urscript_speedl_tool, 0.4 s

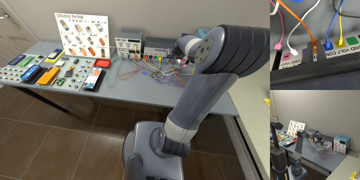R 275 466 565, 5 91 42, -99 0 13, 10. Base. Camera 1355, 0 84 54, 100 0 0

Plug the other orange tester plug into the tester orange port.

speedl(in_tool([-0.014, -0.004, 0.053, 0.01, 0.00, 0.04]), a=5)
rq_move(254)
set_base([0.000, 0.000, 0.000])
